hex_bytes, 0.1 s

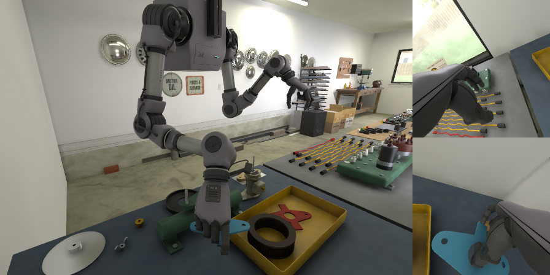R 29 369 366, -2 100 -3, -11 -3 -99, 25, tips 15 19 108, 23 74 109, 5 45 65, -12 42 57, -28 39 52. L 436 139 938, 0 100 0, -84 0 55, 56, tips 15 -11 124, 24 -82 126, 5 -82 126, -11 -40 66, -27 -38 59. Base. Camera 466, 0 30 96, 100 1 0

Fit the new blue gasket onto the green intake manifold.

81175B790804807728E50800800800800800800800800800800800800800800800800800800800800800684800800800800800800800800800800800800800800800800800800
